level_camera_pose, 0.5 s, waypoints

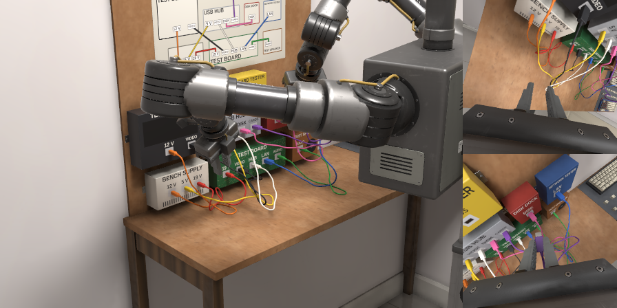R 176 521 1822, -14 82 56, 97 0 25, 15. L -38 593 1532, 10 87 47, 63 -43 65, 26. Base. Camera 780, -1 35 94, 100 2 0
R544630706486582556597500525015 L491648633510587547563457565026 B500500500

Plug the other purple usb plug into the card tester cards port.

R519620706462581544576500565008
